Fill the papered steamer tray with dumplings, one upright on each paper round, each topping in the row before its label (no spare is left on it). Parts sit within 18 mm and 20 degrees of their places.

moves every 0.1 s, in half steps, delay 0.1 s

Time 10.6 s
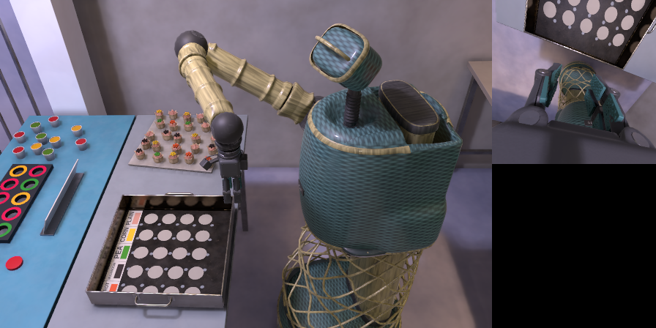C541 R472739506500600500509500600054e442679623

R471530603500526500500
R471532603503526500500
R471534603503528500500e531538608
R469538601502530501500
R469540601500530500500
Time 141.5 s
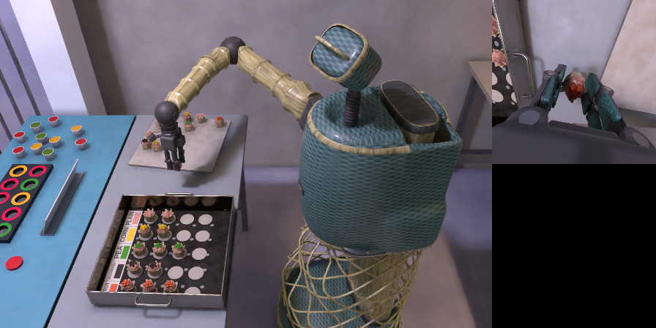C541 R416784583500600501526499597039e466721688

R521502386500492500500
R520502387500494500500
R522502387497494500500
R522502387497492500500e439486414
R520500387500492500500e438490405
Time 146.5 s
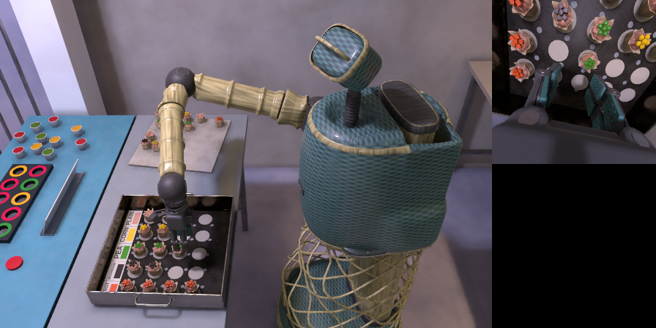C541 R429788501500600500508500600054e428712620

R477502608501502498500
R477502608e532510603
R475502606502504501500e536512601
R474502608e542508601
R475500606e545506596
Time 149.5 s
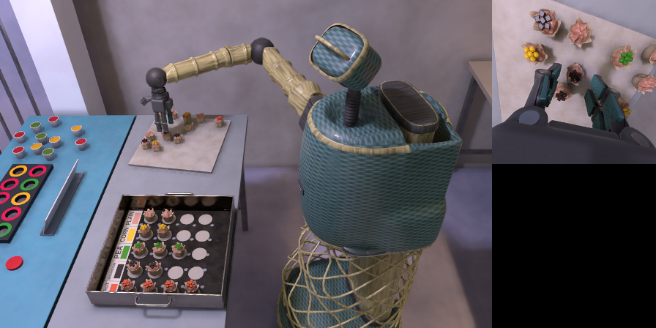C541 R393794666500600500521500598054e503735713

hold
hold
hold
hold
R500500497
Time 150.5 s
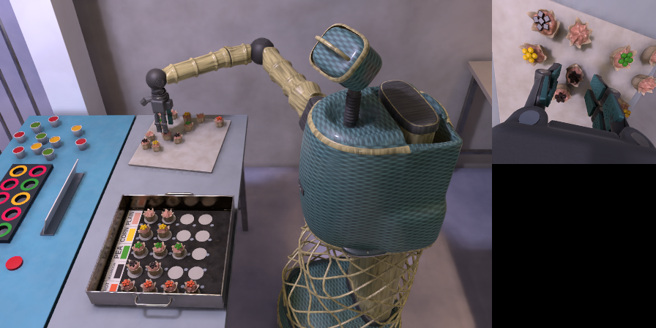C541 R392793665500600500521500598054e503735713

R500528497
R500554497e497514500
R501558498
R501546498
R501528498500500500500
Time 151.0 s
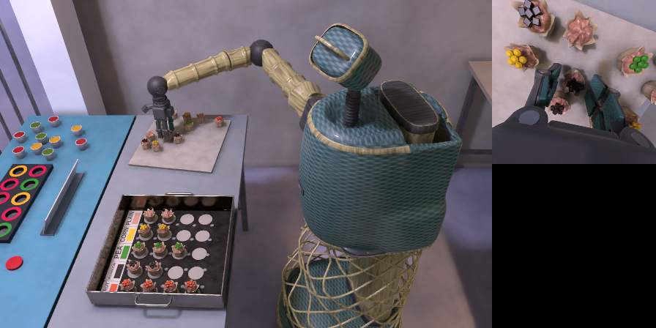C541 R392805664500600500521500598054e502737713

R501516498
R501506498
hold
R501500498500500500485
hold
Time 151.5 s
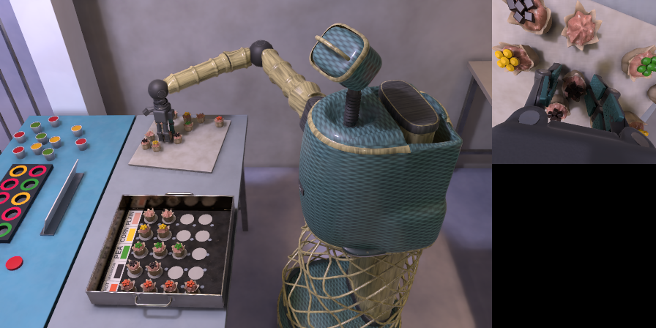C541 R393806664500600500521500598042e502737713

hold
hold
R500502500500500500497
hold
R501502498
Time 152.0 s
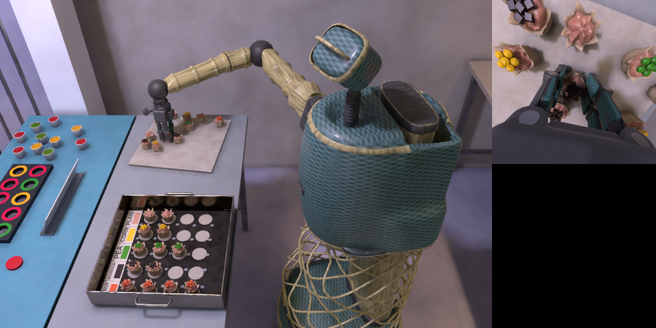C541 R392806665500600500521500598037e502737713

R501502498500500500497
hold
hold
hold
R501478498
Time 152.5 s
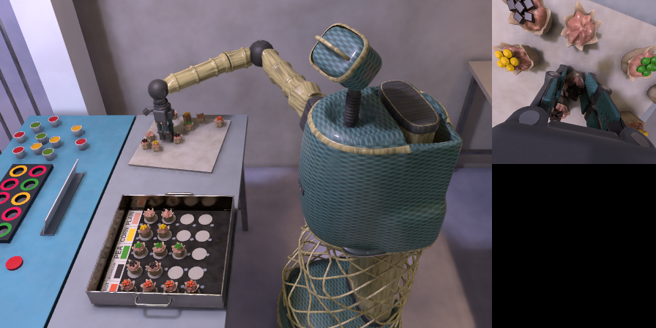C541 R393806665500600500521500598034e502737713

R501452496
R503426487
R506416471
R508426439
R515446409
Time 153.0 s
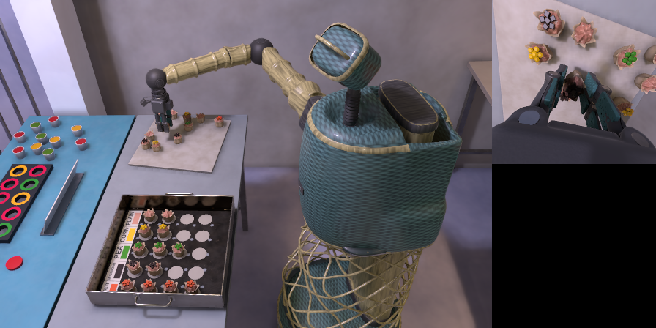C541 R394787656500600500521500598034e501734712

R519470391
R518484386501498498500e460488480
R519496384
R518502386498498499500
R520502390498496499500
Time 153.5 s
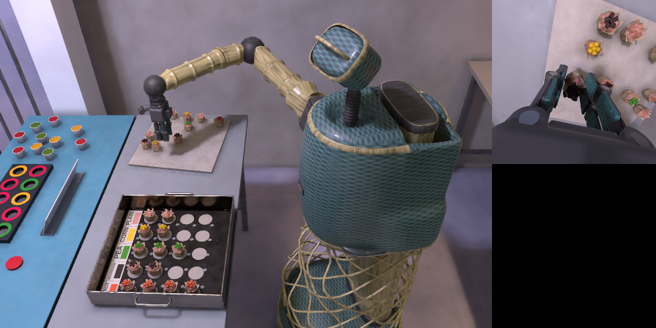C541 R399784626500600501519499598034e490729706

R519504391
R517504390497498500500
R518500386497496500500e443484459
R518500386e438484452
R520502387500496500500e436482448
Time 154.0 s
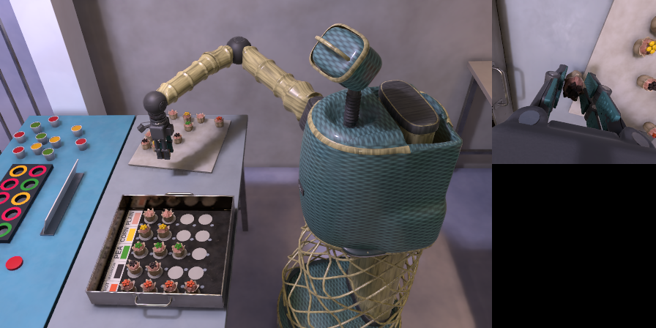C541 R403784596500600500517500599034e474724695

R518502389500496500500e436480443
R520500387498496499500e435480437
R518500386498496499500e435480431
R517502387e436480427
R518504389500496500500e438480424
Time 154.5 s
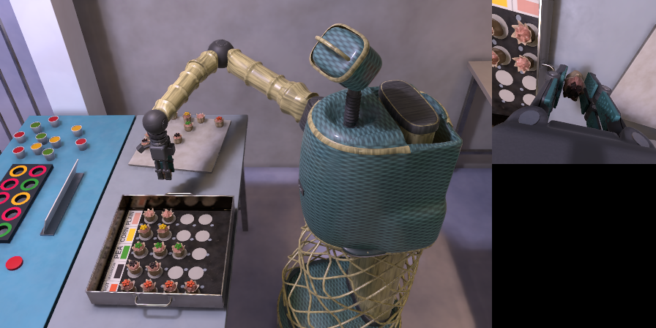C541 R408784566500600501513499599034e457718678

R518502389e441486424
R520500387497496500500
R520502387497496500500
R518502389
R517500387500496500500
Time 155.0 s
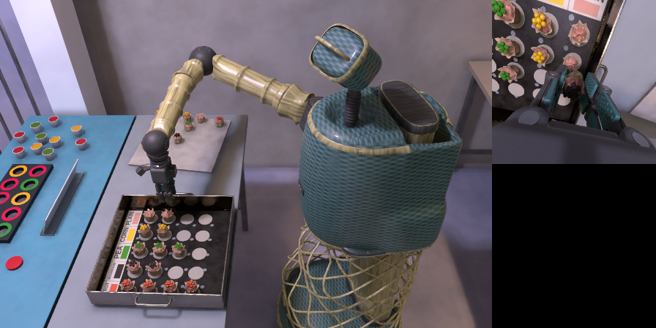C541 R413784536500600500510500599034e441714655

R517500387e455490404
R518502389e459496402
R520504390497498500500
R520502387
R518504389500498500500
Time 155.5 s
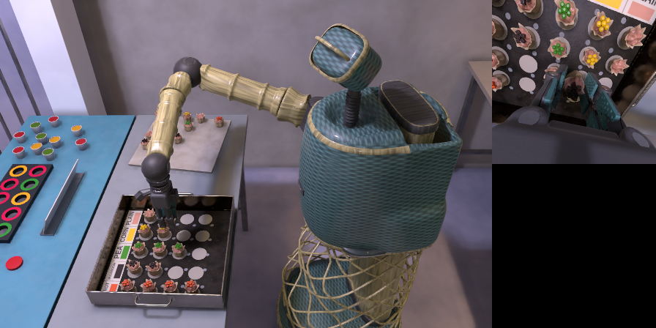C541 R417784509500600500508500600034e431711627

R517512390
R518532396e478516400
R516550407
R511572436
R505584465
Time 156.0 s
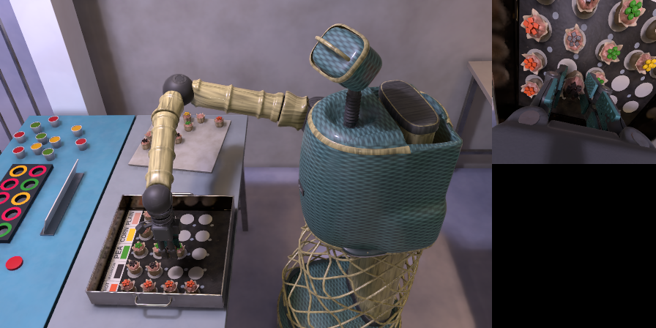C541 R421796483501600501507499600034e425716601

R502576488
R497560500
R499540502
R502524501
R502510501
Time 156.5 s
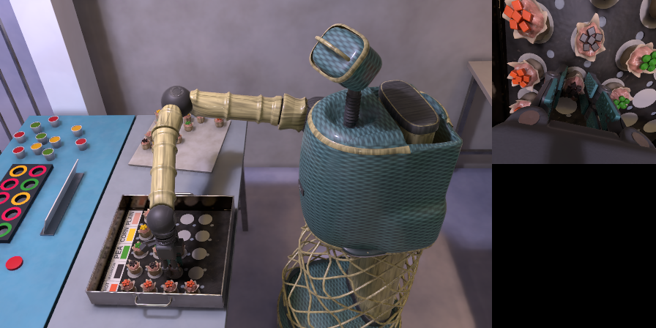C541 R421808482500600501507499600034e424723599

hold
hold
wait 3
R500502500500500500518
hold
hold
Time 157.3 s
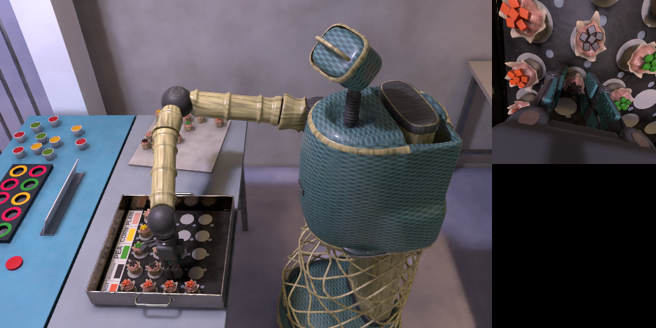C541 R421808482500600501507499600046e424723599

hold
hold
R500484500
R500462500
R501436506
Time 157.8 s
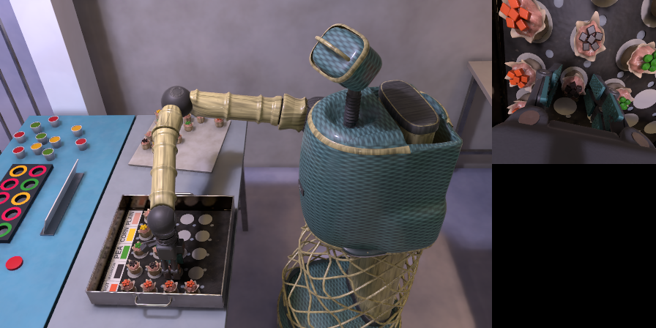C541 R421806482500600500507500600052e424720599

R500420516
R500424544
R498446578500502500503
R498472604500506500503
R497490611501508498500e521498610
